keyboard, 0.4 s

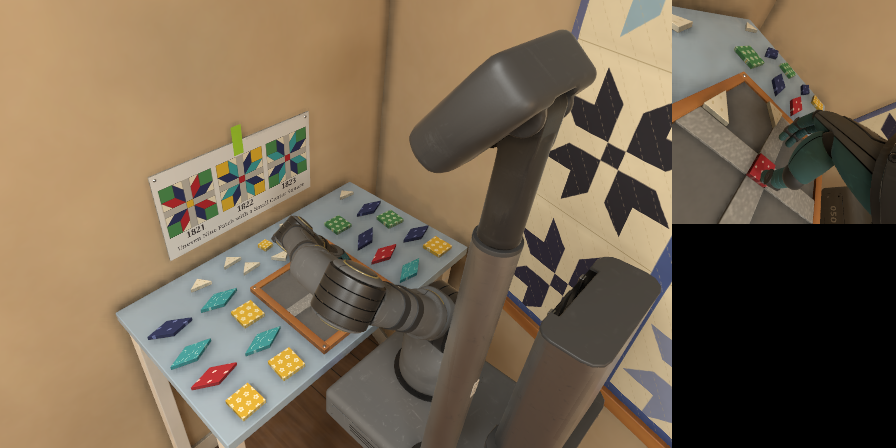R -3 824 835, 0 100 -1, 75 0 66, 47, tips 13 10 104, 18 69 105, 3 69 105. Base. Camera 1691, 1 63 78, 100 -1 0

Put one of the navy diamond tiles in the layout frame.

> d51 r2 w46 e15 z4
